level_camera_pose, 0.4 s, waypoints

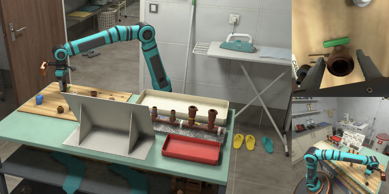R -505 903 1894, 0 100 0, -12 0 -99, 60. Base. Camera 1811, 1 46 89, 100 -2 0
R374726723500600500488500401060 B500500500

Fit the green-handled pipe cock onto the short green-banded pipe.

R374724723500600500488500401033
